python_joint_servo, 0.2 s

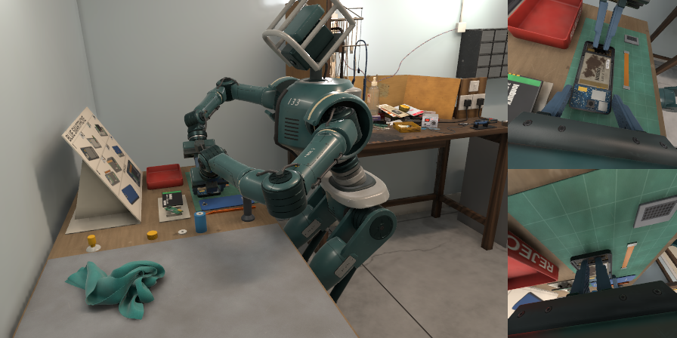R joints 100 58 -110 119 -68 49 -42, 392 -120 22, -1 57 -82, -100 -2 -1, 13. L joints 71 44 -81 117 -88 49 -24, 389 6 18, 1 -71 -70, -100 -2 0, 73. Torso joints 261. Base. Camera 499 1144 480, -21 -92 -33, -97 24 -4
right.servo_j([1.739, 1.013, -1.914, 2.070, -1.187, 0.854, -0.739])
right.gripper.move(0.013)
left.servo_j([1.231, 0.774, -1.413, 2.044, -1.536, 0.861, -0.413])
left.gripper.move(0.073)
torso.move(0.261)
base.move(0.000, 0.000, 0.000)

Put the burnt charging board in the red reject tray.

right.servo_j([1.731, 1.011, -1.916, 2.066, -1.192, 0.848, -0.742])
left.servo_j([1.229, 0.772, -1.419, 2.044, -1.548, 0.860, -0.411])
left.gripper.move(0.063)
